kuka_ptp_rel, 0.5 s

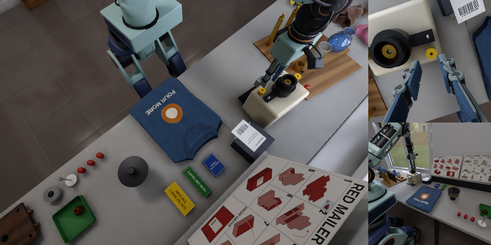R joints 19 48 55 84 -41 70 -130, 574 133 235, 0 -1 -100, -16 -99 1, 32. Torso joints 353. Base. Camera 651 -308 759, -29 22 -93, 68 73 -4

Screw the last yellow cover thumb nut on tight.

PTP_REL {A1 0.63, A2 0.54, A3 0.72, A4 0.77, A5 -1.12, A6 -0.49, A7 -5.77}
